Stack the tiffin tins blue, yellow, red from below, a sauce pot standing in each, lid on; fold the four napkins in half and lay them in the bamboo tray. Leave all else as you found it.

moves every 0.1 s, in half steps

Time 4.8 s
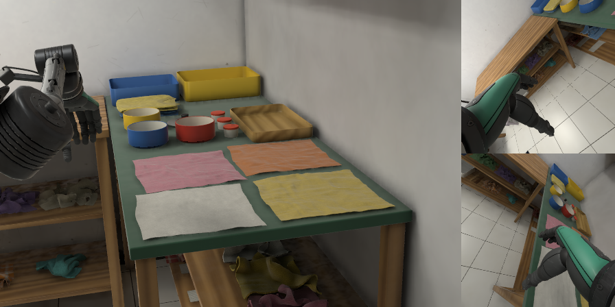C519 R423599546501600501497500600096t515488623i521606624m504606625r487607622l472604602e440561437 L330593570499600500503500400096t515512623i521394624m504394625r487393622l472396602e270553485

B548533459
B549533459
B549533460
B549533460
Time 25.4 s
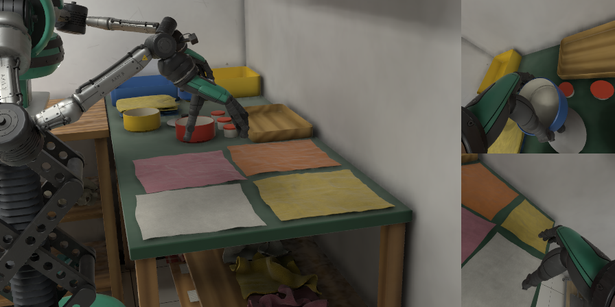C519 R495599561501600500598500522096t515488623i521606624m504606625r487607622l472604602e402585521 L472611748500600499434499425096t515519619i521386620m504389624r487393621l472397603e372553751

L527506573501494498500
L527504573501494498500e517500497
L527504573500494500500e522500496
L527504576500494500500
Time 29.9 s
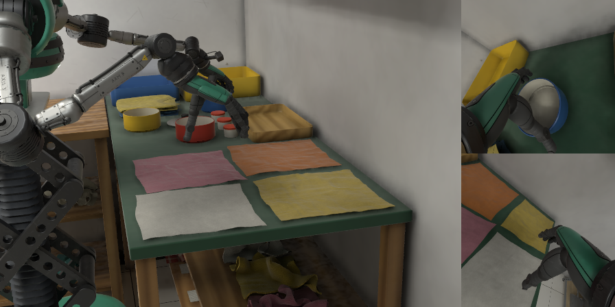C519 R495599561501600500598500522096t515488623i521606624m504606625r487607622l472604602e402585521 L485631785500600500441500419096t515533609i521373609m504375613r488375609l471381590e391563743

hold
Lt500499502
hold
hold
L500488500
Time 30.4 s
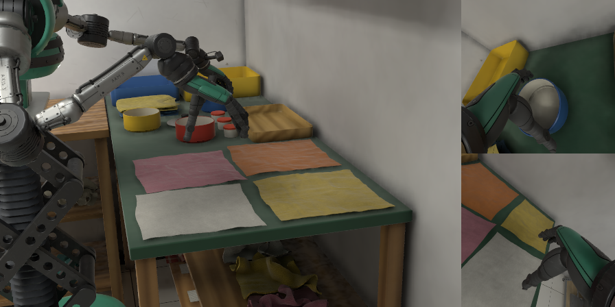C519 R495599561501600500598500522096t515488623i521606624m504606625r487607622l472604602e402585521 L485631785500600500441500419096t515532612i521376612m504375613r488375609l470379588e391563743

L500476500
L500462500
L499454502
L499454502
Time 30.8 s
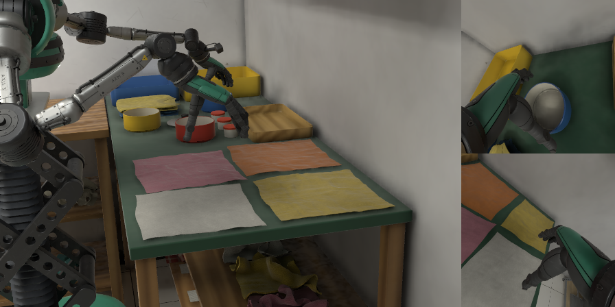C519 R495599561501600500598500522096t515488623i521606624m504606625r487607622l472604602e402585521 L485623785500600500441500419096t515532612i521376612m504375613r488375609l470379588e389561744

L500460500
L500470500501500498500
L500478500
L498488499500500500500
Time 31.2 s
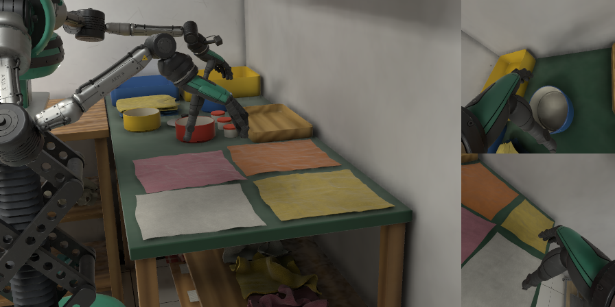C519 R495599561501600500598500522096t515488623i521606624m504606625r487607622l472604602e402585521 L485618785501600500441501419096t515532612i521376612m504375613r488375609l470379588e388559746

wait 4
L500500500
Lt500498501i501502502m500501501r500501501
Lt500493505i502508507m501505504r499519506l501507506
Lt501487509i502513510m502512509r500564498l503537518
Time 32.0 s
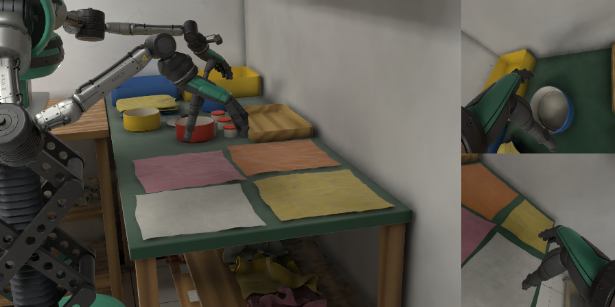C519 R495599561501600500598500522096t515488623i521606624m504606625r487607622l472604602e402585521 L485618785500600500441500419096t515529613i522378614m504376614r488379611l471381590e388558746

Lt500484509i502514509m502515510r501578472l507571503
Lt503487506i501512506m502514508r502560455l507572470
Lt500492503r501524459l505543455
Lr501505481l501511469
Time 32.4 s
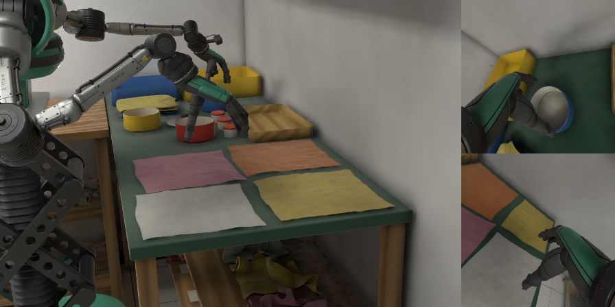C519 R495599561501600500598500522096t515488623i521606624m504606625r487607622l472604602e402585521 L485618785500600500441500419096t517513622i524393624m506393625r489459573l478461572e388558746

Ll501501491
Lr501500498l501500498
Lt500493501i500506501m500503500l501500497
L500500490500498500500t500487501i500513501m500509500
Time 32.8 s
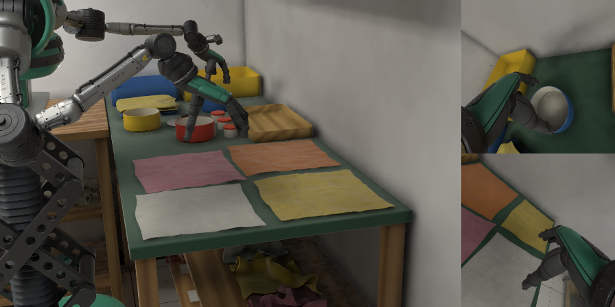C519 R495599561501600500598500522096t515488623i521606624m504606625r487607622l472604602e402585521 L485618785500600500441500419096t516508624i523398625m507396625r490460566l479461561e388558746

L500500476500496500500t500484501i500516501m500513500
L501500457500494500500t499492500i500512500m500513500
L500500444500494500500t499494500m500506500
L501502437500494500500m500505500
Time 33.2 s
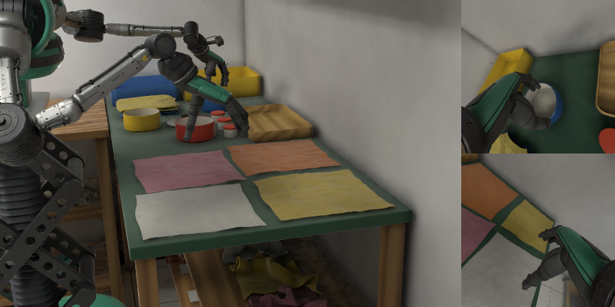C519 R495599561501600500598500522096t515488623i521606624m504606625r487607622l472604602e402585521 L486618775501600500445501417070t515495624i523412625m507409625r490460566l479461560e387559746

L502504435499492502500t500498500m500504500
L502502435499492502500m500503500
L502502435500494500500e508502496
L502504435500494500500
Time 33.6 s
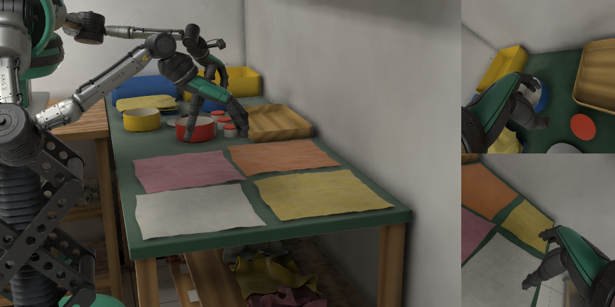C519 R495598561501600500598500522096t515488623i521606624m504606625r487607622l472604602e402585521 L486618762501600500449501414067t515494624i523412625m507412625r490460566l479461560e387561745

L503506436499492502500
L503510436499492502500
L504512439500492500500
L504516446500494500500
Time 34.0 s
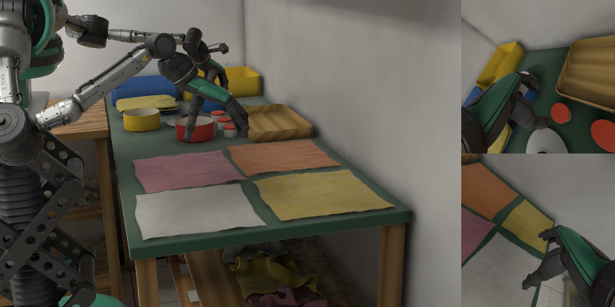C519 R495599561501600500598500522096t515488623i521606624m504606625r487607622l472604602e402584521 L487621749501600500454501411067t515494624i523412625m507412625r490460566l479461560e390563742

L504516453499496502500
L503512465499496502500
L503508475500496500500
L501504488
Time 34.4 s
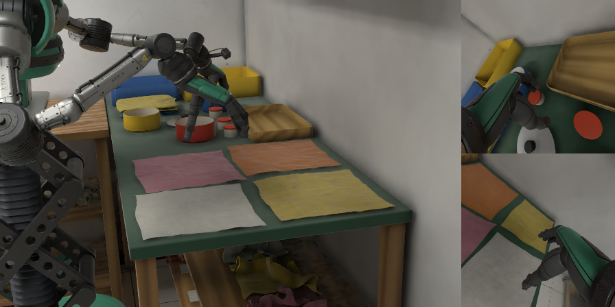C519 R495599561501600500598500522096t515488623i521606624m504606625r487607622l472604602e402584521 L488623742500600500457500410067t515494624i523412625m507412625r490460566l479461560e393566740

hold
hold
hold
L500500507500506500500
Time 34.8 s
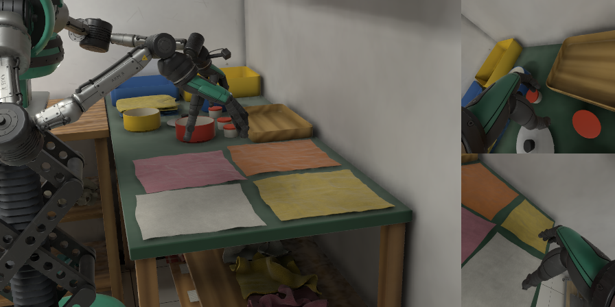C519 R495599561501600500598500522096t515488623i521606624m504606625r487607622l472604602e402584521 L488623742500600500456500410067t515494624i523412625m507412625r490460566l479461560e393566740

L496502517500514500500
L493504527500522500500
L492506536500528500500
L492506539500530500500
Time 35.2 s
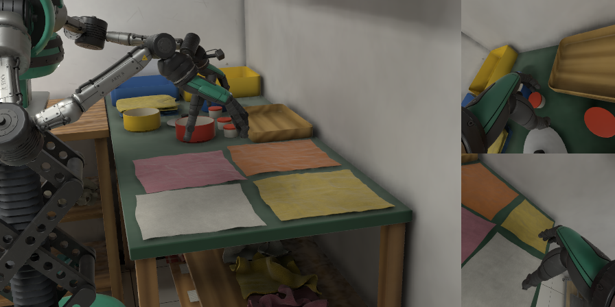C519 R495599561501600500598499522096t515488623i521606624m504606625r487607622l472604602e402584521 L486624748500600500442500419067t515494624i523412625m507412625r490460566l479461560e389564743

L492506539500530500500
L494506540500532500500
L493508537498530499500e476482517
L494518530498524499500
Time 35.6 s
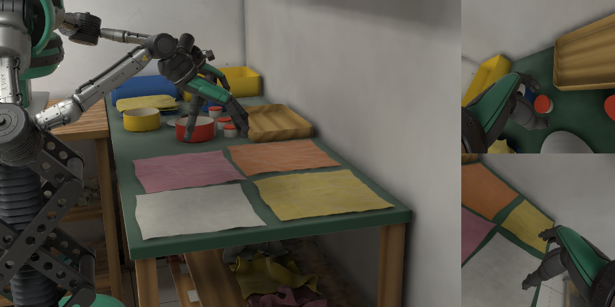C519 R495599561501600500598500522096t515488623i521606624m504606625r487607622l472604602e402585521 L485626756500600499426499433067t515494624i523412625m507412625r490460566l479461560e383561746

L495526521501516498500
L497532510501508498500
L499534502
L498530499
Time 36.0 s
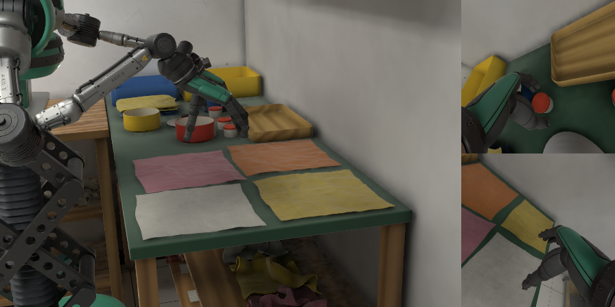C519 R495599561501600500598499522096t515488623i521606624m504606625r487607622l472604602e402585521 L485633758500600500422500437067t515494624i523412625m507412625r490460566l479461560e382562746

L500520500500500500500
L500510500
hold
hold
hold
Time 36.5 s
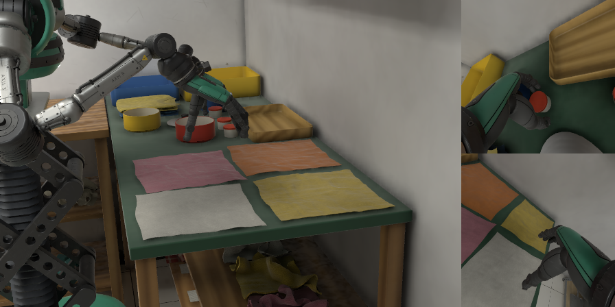C519 R495599561501600500598500522096t515488623i521606624m504606625r487607622l472604602e402585521 L485635758500600500422500437067t515494624i523412625m507412625r490460566l479461560e383564745

hold
Lt500497500i500504500m500503500
Lt500491500i500510500m500508500
Lt500487500i500513500m500512500
Lt500488500i500512500m500512500
Lt500490500i500505500m500511500
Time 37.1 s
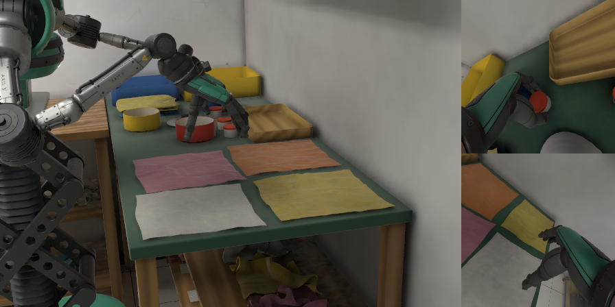C519 R495599561501600500598500522096t515488623i521606624m504606625r487607622l472604602e402585521 L485635758500600500422500437043t515483624i523425625m507423625r490460566l479461560e383564745

Lt500498500i500504500m500505500
Lt500500499i500500501m500500499
Lt500495499i500502500m500502499r500500498l500500498
Lt501490498i500504499m500503498r500500497
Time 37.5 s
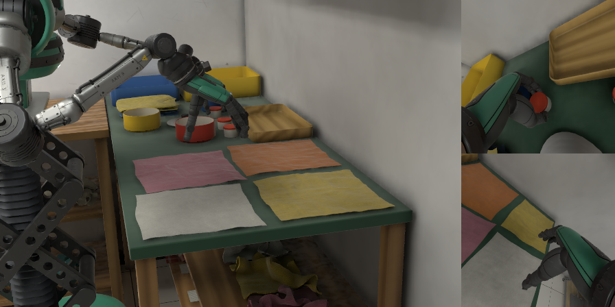C519 R495599561501600500598500522096t515488623i521606624m504606625r487607622l472604602e402585521 L485635758500600500422500437041t515482624i524427626m507425625r490460566l479461560e383564745

Lt501490499m500505499r500500497l501500497
Lt501489499i499506499m500507499r500500497
Lr500500497l501499497
Lr500500497
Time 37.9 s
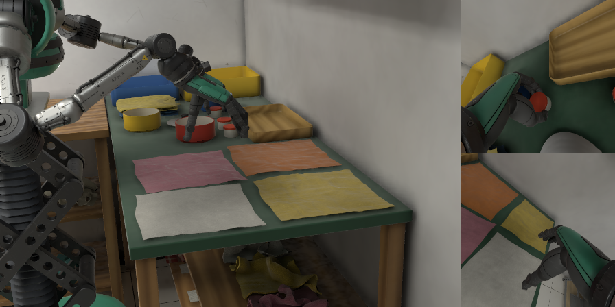C519 R495599561501600500598500522096t515488623i521606624m504606625r487607622l472604602e402585521 L485635758500600500422500437038t515480624i523428625m507426625r490460562l479461556e383564745

Lt500489498i500505499r500500497l500500498
Lr500500497l500500498
hold
Lr500499498l500499498
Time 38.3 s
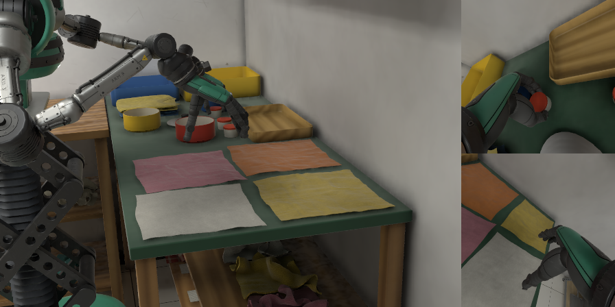C519 R495599561501600500598500522096t515488623i521606624m504606625r487607622l472604602e402585521 L485635758500600500422500437038t515480624i524428625m507426625r490460558l479460553e383564745

L500498500
L500486500
L500470500r499499499l500499499
L500452500
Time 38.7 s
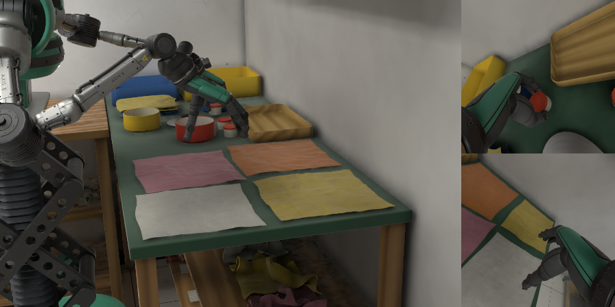C519 R495599561501600500598500522096t515488623i521606624m504606625r487607622l472604602e402585521 L485631758500600500422500437038t515480624i524428625m507426625r490459557l478459552e382563746

L499440502
L500434503r500499499l500499499
L501438506502498501500
L499454522502496501500
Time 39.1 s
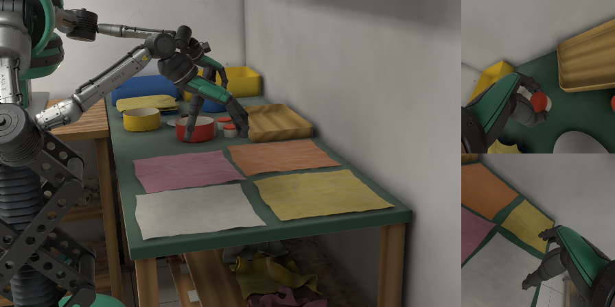C519 R495599561501600500598499522096t515488623i521606624m504606625r487607622l472604602e402585521 L485618759500600501423500436038t515480624i524428625m507426625r490458556l478458551e381559748

L498472538499492502500
L496486554499490502500
L498494562500488500500e506490502
L497498567500488500500
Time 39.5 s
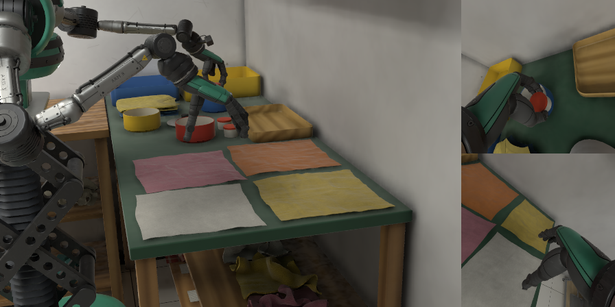C519 R495599561501600500598500522096t515488623i521606624m504606625r487607622l472604602e402585521 L484616770499600500428500431038t515480624i524428625m507426625r490458556l478458551e381557748

L497500567500488500500
L496504561500488500500
L498510555501488498500
L498526538501492498500
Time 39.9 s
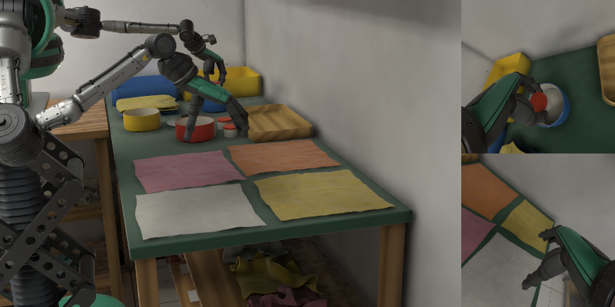C519 R495599561501600500598499522096t515488623i521606624m504606625r487607622l472604602e402585521 L484617782500600500434500425038t515480624i524428625m507426625r490458556l478458551e384557748

L499542522
L500550507
L500548500
L498536499500498500500
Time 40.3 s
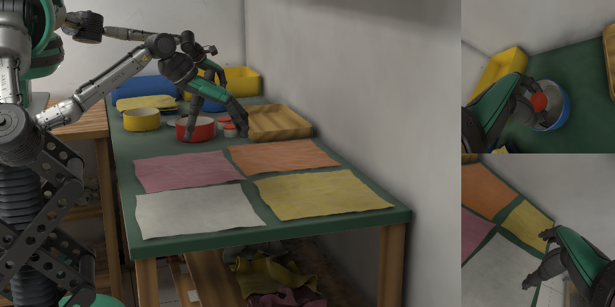C519 R495599561501600500598500522096t515488623i521606624m504606625r487607622l472604602e402585521 L484627784500600500434500425038t515480624i524428625m507426625r490458556l478458551e386560746

L498526499
L500512500
hold
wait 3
L500500500
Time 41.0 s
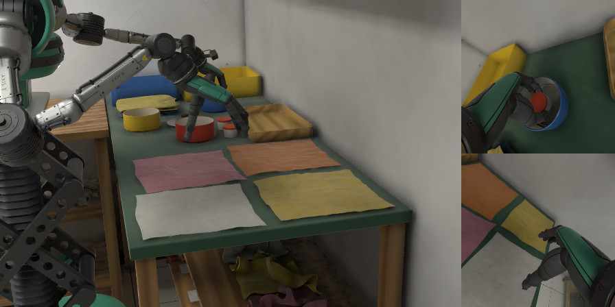C519 R495599561501600500598500522096t515488623i521606624m504606625r487607622l472604602e402585521 L483630784500600500435500424038t515480624i524428625m507426625r490458556l478458551e387562745

L500504500
L500506500
L500506500
L500504500
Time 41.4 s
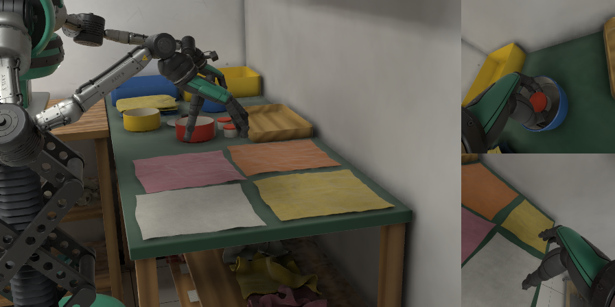C519 R495599561501600500598500522096t515488623i521606624m504606625r487607622l472604602e402585521 L484631784500600500435500424038t515480624i524428625m507426625r490458556l478458551e387562745

L500504500
L500504500
L498506499
L498506499
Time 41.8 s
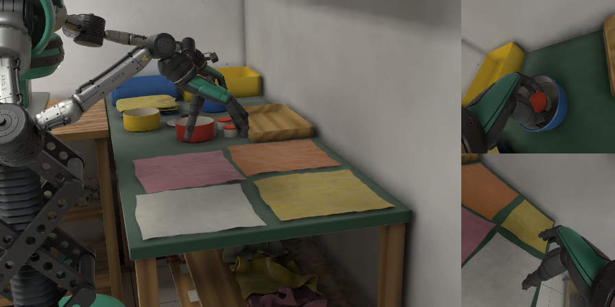C519 R495599561501600500598500522096t515488623i521606624m504606625r487607622l472604602e402585521 L483632784500600500435500424038t515480624i524428625m507426625r490458556l478458551e387563744

L500504500
L500504500
L499504502
L499504502
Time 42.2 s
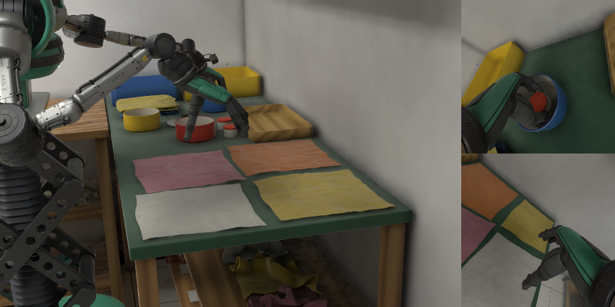C519 R495599561501600500598500522096t515488623i521606624m504606625r487607622l472604602e402585521 L483633784500600500435500424038t515480624i524428625m507426625r490458556l478458551e388563744

L500502500
Lm499507497r500499500
hold
hold
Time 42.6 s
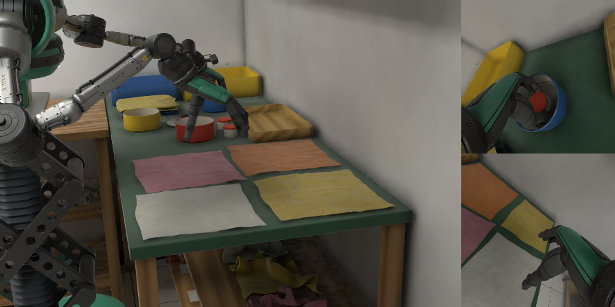C519 R495599561501600500598500522096t515488623i521606624m504606625r487607622l472604602e402585521 L484633784500600500435500424038t515480624i524429625m506427625r490457556l478458551e388563744

hold
L500502500
L500504500
hold
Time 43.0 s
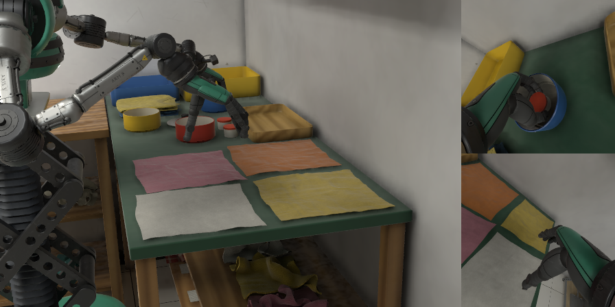C519 R495599561501600500598500522096t515488623i521606624m504606625r487607622l472604602e402585521 L484634784500600500435500424038t515480624i524429625m506427624r490457556l478458551e388563744

L500498500
hold
hold
L500500500
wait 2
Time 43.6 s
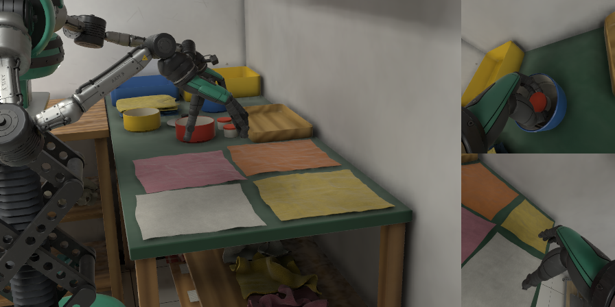C519 R495599561501600500598500522096t515488623i521606624m504606625r487607622l472604602e402585521 L484634784500600500435500424038t515480624i524429625m506427624r490457556l478458551e388563744

Lt500490498i499503500m500505499
Lt500496500i500502500m500502500
Lt500501500i501500500m500499500
L498500499i500499500
Lt500501500i500498500m500499500
Lt500502500i499498500m500498500
Lt500504500i500496500m500496500
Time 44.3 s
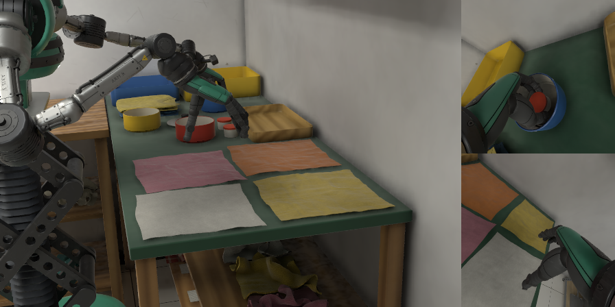C519 R495599561501600500598500522096t515488623i521606624m504606625r487607622l472604602e402585521 L483634784500600500435500424042t515483624i524426625m506424625r490457556l478458551e388563744

Lt500505500i500493500m500494500r500502503l501502502
Lm500496500r500502506l500501503
Lt500502500r500501504l500501504
Lr500500503l500501503
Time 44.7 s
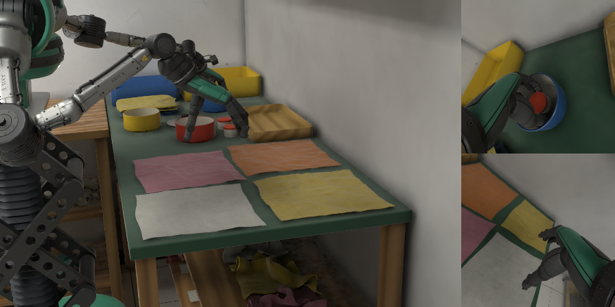C519 R495599561501600500598500522096t515488623i521606624m504606625r487607622l472604602e402585521 L483634784500600500435500424053t515487624i524420625m506419625r490459561l478459554e388563744

Lr500500502l501502504
hold
Lr500500502l501501504
Lr500500502l500500502
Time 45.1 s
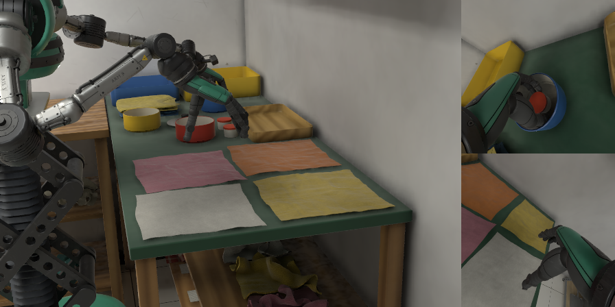C519 R495599561501600500598500522096t515488623i521606624m504606625r487607622l472604602e402585521 L483634784500600500435500424053t515488624i524420625m506419625r490459563l479461559e388563744

Lr500500502
L500492500r500500502
L500482500
L499468502r500501501
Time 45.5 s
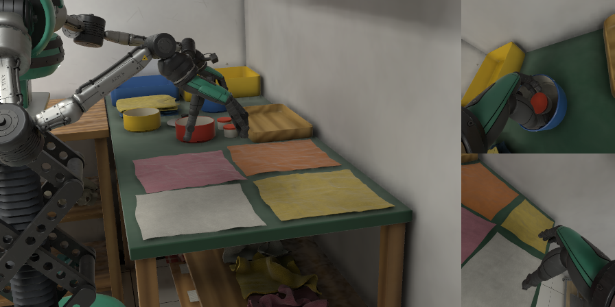C519 R495599561501600500598500522096t515488623i521606624m504606625r487607622l472604602e402585521 L483632784500600500435500424053t515488624i524420625m506419625r490459565l478461559e387563744

L499458502
L500452500
L501452498
L500456500
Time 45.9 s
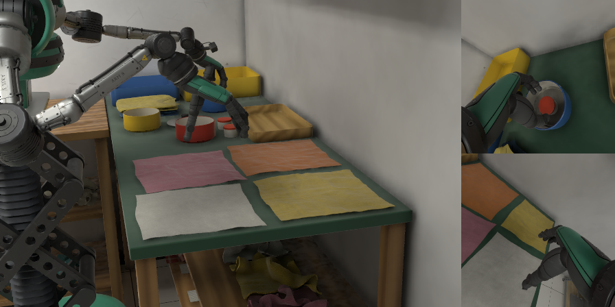C519 R495599561501600500598500522096t515488623i521606624m504606625r487607622l472604602e402585521 L484622784500600500435500424053t515488624i524420625m506419625r490460566l478461559e385560746

L500462500
L499470502
L500478500
L500488500
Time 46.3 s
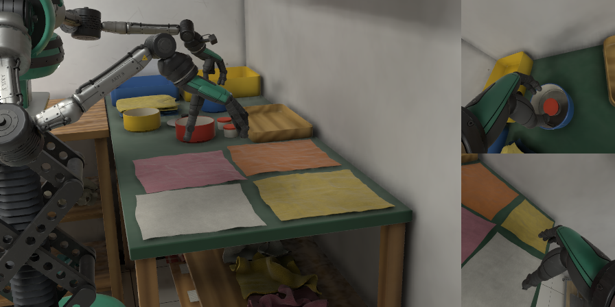C519 R495599561501600500598500522096t515488623i521606624m504606625r487607622l472604602e402585521 L483617784500600500435500424053t515488624i524420625m506419625r490460566l478461559e385558747

L500494500
hold
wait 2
Lt500503501i500495500m500498501
Lt500516500i499480497m500488499r499500507l501500503
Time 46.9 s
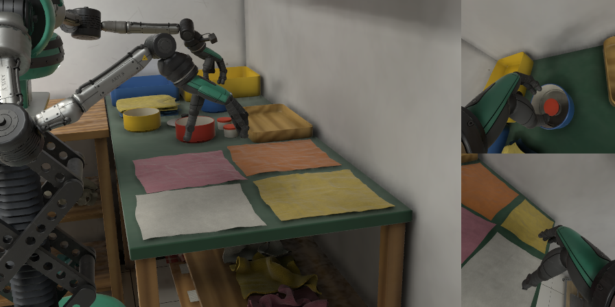C519 R495599561501600500598500522096t515488623i521606624m504606625r487607622l472604602e402585521 L483616784500600500435500424054t515488625i524419625m506419625r490460566l478461559e384558747

Lt499532495i498464490m499476497r498487533l501500519
Lt500540485i497463486m498460487r495448548l496473543
Lt500531485i498470485m498463485r498421533l490433535
Lt499518487i499484490r499424506l491420507
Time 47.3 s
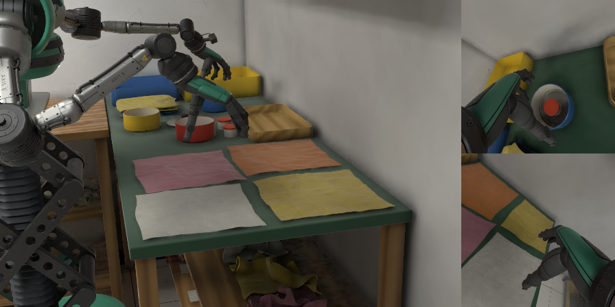C519 R495599561501600500598500522096t515488623i521606624m504606625r487607622l472604602e402585521 L483616784500600500435500424096t515529614i521377612m504380615r486415615l475436603e385558747

Lt500507493m500489493l492441483
Lt501504496r501482491l500477485
Lt501501499i500501501m500499500r500495497l501493494
L490500490500504500500t500500499i499500500m499500500r500498499l502497496
